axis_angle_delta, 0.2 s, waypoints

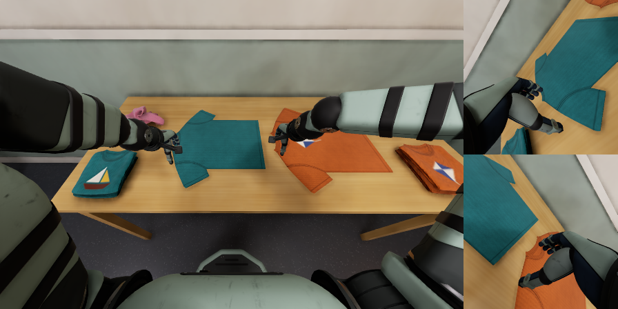R 510 -179 157, 0 0 -100, 100 0 0, 70, tips 13 -2 105, 18 80 106, 3 81 105, -10 81 102. L 464 200 170, 0 0 -100, -100 0 0, 70, tips 13 2 105, 18 -80 106, 3 -81 105, -10 -81 102. Base. Head 0 52. Camera 128 0 584, 61 0 -79, 0 -100 0

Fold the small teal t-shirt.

right position: 0.8 2.5 -2.6; rotation: 0.43 -0.87 0.24 0.2; gripper: 5.1; thumb: 0.0 1.1 0.0; index: 0.0 -1.1 0.0; middle: 0.0 -1.1 0.0; ring: 0.0 -1.1 0.0
left position: -0.8 -1.1 -3.1; rotation: -0.80 -0.58 -0.14 0.1; gripper: 5.1; thumb: 0.0 -1.1 0.0; index: 0.0 1.1 0.0; middle: 0.0 1.1 0.0; ring: 0.0 1.1 0.0
base: 0.0 0.0 0.0
